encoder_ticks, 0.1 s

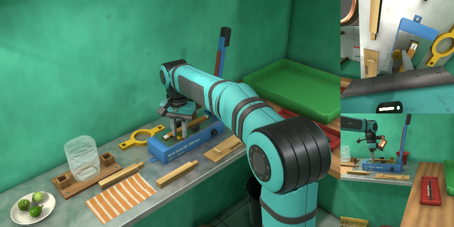R joints 39 3 99 0 77 43, 551 -393 929, 0 0 -100, 99 14 0, 26. Camera 29 486 1656, 45 -72 -53, -87 -49 -7
2488,2087,3176,2049,2929,2542,26

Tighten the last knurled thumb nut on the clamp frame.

2488,2088,3174,2050,2930,2588,37
